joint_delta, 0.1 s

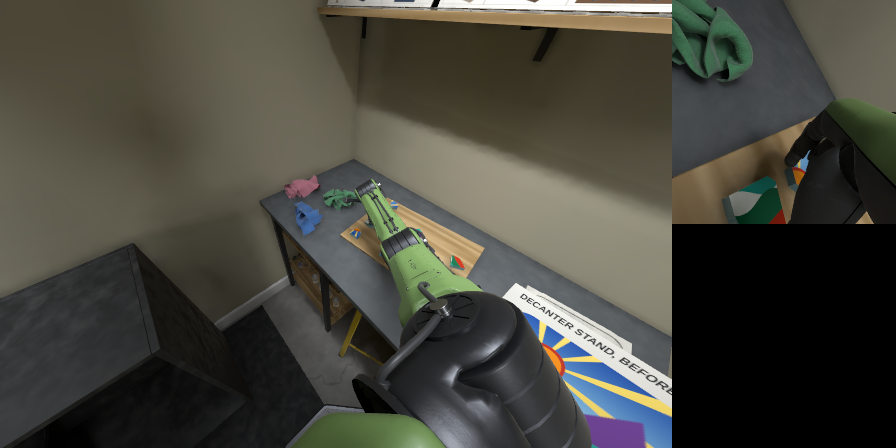R joints 37 38 44 -61 33, 543 -618 58, -16 -12 -98, 58 -82 0, 46, tips 15 5 124, 15 88 125, 6 44 75, -10 40 66. Torso joints 761. Base. Head -40 45. Camera 112 -56 701, 54 -45 -71, -64 -77 0

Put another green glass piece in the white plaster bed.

R497497482522499500t500500500i500500500m500500500r500500500 B500500500 E501500
